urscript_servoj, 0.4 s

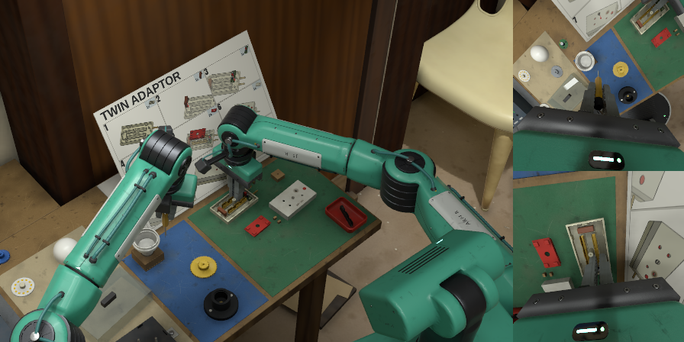R joints 86 1 -92 42 -90 85 -70, 766 -5 25, 0 3 -100, 93 36 1, 5. L joints 89 40 -70 98 82 -102 24, 636 204 207, 21 -2 -98, -52 -85 -9, 13. Torso joints 529. Camera -382 518 1493, 60 -30 -74, -43 -90 2
servoj([1.5087, 0.0208, -1.5970, 0.7333, -1.5715, 1.4883, -1.2283]) # right
rq_move(244) # right
servoj([1.5548, 0.6984, -1.2145, 1.7147, 1.4345, -1.7854, 0.4168]) # left
rq_move(225) # left
set_torso([0.529])

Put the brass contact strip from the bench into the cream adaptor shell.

servoj([1.5115, 0.0087, -1.6101, 0.7283, -1.5828, 1.4950, -1.2190]) # right
rq_move(255) # right
rq_move(255) # left
